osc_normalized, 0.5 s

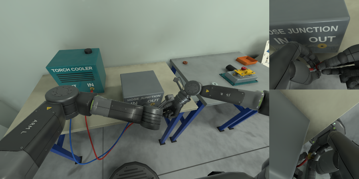R 355 -182 56, -16 94 -31, 2 -31 -95, 5, tips 15 35 124, 24 58 126, 6 52 123, -10 43 56, -22 42 51. L 353 -157 51, 4 -44 -89, -91 -39 16, 11, tips 15 -34 125, 24 -60 126, 7 -59 125, -10 -40 66, -22 -39 60. Base. Head -9 46. Camera 80 -15 561, 68 -10 -73, -15 -99 0

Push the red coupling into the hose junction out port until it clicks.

[0.000, 0.000, 0.000, 0.000, 0.000, 0.000, 1.00, 0.000, 0.000, 0.000, 0.000, 0.000, 0.000, 0.000, 0.000, 0.000, 0.000, 0.000, 0.000, 0.000, 0.000, 0.000, 0.000, 0.000, 0.000, 0.000, 0.000, 0.000, 1.00, 0.014, -0.112, -0.045, -0.013, 0.060, -0.022, -0.006, 0.045, -0.026, 0.000, 0.000, -0.019, 0.002, 0.003, -0.016, 0.000, 0.000, 0.000, 0.000, 0.000]
